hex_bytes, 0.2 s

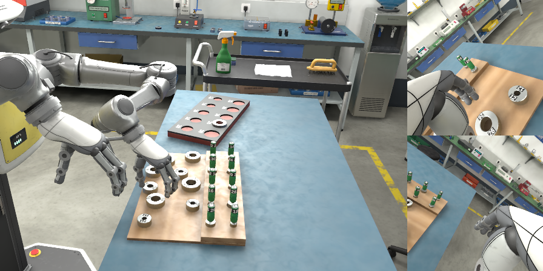R -207 433 637, 0 100 0, 99 0 -15, 104, tips 9 -10 133, 25 112 135, 7 113 135, -11 113 131. L -115 630 896, 4 100 -2, -92 4 40, 73, tips 11 -6 134, 26 -95 136, 7 -96 135, -11 -43 71. Base. Camera 694, 2 46 89, 100 -3 0

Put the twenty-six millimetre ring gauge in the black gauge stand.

8008008008008008000008008008008008008008008008008008008007EC80C7FF8008008004B9800800800800800800800800800800800800800800800
